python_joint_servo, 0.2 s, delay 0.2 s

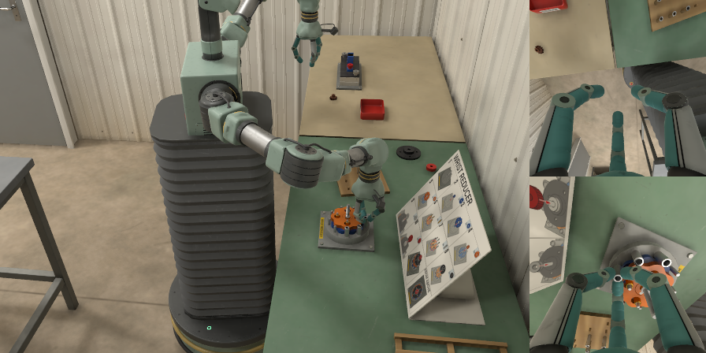R joints 93 58 -109 104 -118 87 38, 473 -345 935, 2 0 -100, -95 31 -2, 10, tips 0 -13 147, 11 6 147, -11 7 147. L joints 142 52 -118 124 -90 104 -46, 354 250 1196, 0 0 -100, 22 -97 0, 45, tips 0 31 147, 27 -15 147, -27 -15 147. Torso joints 424. Base. Camera 169 -1532 1965, 0 81 -59, 100 -3 -4
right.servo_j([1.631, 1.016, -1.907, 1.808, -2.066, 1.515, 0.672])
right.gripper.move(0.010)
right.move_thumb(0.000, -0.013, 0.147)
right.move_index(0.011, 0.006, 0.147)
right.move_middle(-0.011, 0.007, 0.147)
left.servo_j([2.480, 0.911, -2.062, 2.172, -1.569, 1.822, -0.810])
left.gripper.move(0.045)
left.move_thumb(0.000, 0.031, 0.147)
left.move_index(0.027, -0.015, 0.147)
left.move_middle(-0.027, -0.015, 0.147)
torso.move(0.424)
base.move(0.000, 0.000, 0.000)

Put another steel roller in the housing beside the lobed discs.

right.servo_j([1.676, 1.019, -1.903, 1.822, -2.053, 1.562, 0.649])
right.gripper.move(0.012)
right.move_middle(-0.011, 0.006, 0.147)
left.move_index(0.027, -0.016, 0.147)
